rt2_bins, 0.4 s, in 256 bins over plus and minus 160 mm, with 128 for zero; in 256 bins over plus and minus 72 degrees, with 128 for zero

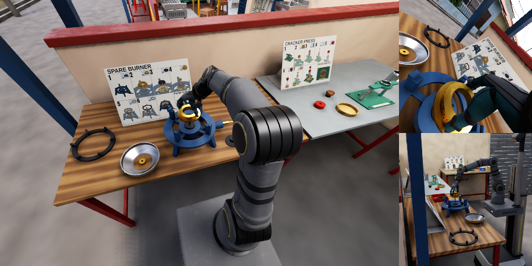R 516 47 999, 0 0 -100, 77 63 0, 77, tips 13 -4 105, 18 86 105, 4 85 106. Base. Camera 14 138 1456, 61 -17 -77, -27 -96 0

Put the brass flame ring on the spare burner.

0 128 128 127 128 128 128 60 128 128 128 128 128 128 128 128 128 128 128 128
